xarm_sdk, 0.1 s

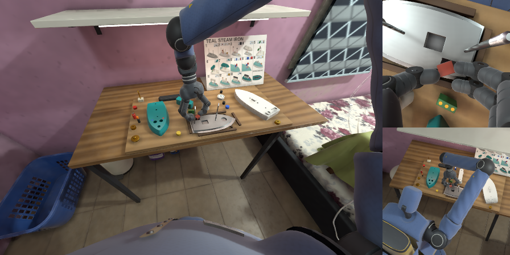R 602 -3 37, -20 -19 -96, -46 89 -7, 19, tips 0 -21 158, 15 21 160, -15 20 159. Base. Head 3 48. Camera 134 1 478, 67 3 -75, 5 -100 0
arm.set_servo_cartesian([601.9, -2.8, 36.6, -175.6, -15.3, -153.8])
arm.set_gripper_position(105)
arm.move_thumb(0.0, -21.1, 157.6)
arm.move_index(15.2, 20.6, 159.6)
arm.move_middle(-15.2, 19.9, 159.0)
base.move(0.0, 0.0, 0.0)
head.move(2.6, 47.9)

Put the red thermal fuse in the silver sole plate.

arm.set_servo_cartesian([601.9, -2.8, 45.4, -175.6, -15.3, -153.8])
arm.set_gripper_position(92)
arm.move_thumb(0.0, -20.0, 157.2)
arm.move_index(15.2, 18.6, 158.6)
arm.move_middle(-15.2, 19.8, 159.2)
